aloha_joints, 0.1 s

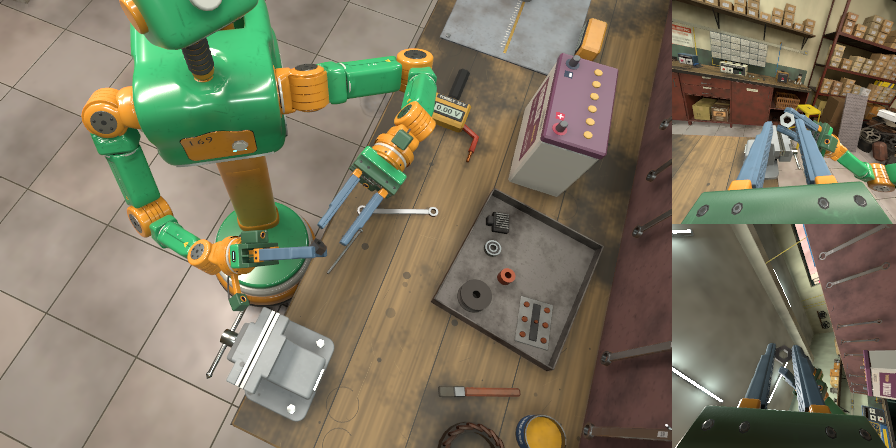R joints 30 1 -37 96 -58 24 26, 402 137 285, 28 81 51, -22 58 -79, 24. L joints 124 105 -99 128 -46 37 -16, 376 178 299, 69 -72 -13, -67 -69 29, 33. Torso joints 770. Camera 636 104 964, -37 10 -92, 19 98 4
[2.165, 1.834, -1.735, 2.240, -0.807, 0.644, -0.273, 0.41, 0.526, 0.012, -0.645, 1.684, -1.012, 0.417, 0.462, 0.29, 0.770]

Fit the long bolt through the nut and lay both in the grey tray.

[2.134, 1.915, -1.715, 2.230, -0.817, 0.816, -0.362, 0.38, 0.626, 0.101, -0.671, 1.664, -1.017, 0.468, 0.526, 0.00, 0.770]
